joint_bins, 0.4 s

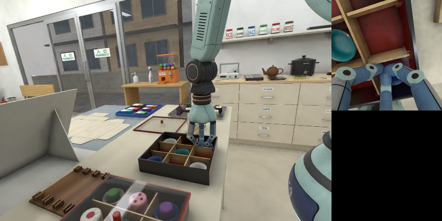R joints 24 27 132 10 16 101, 309 -151 33, -1 0 -100, -71 -71 0, 2, tips 0 -15 146, 6 1 147, -5 1 146. Torso joints 290. Base. Camera 206 392 320, 38 -88 -27, -92 -38 -7

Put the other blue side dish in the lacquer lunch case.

128 128 128 128 128 128 15 128 120 129 138 134 133 118 134 133 128 128 128 128
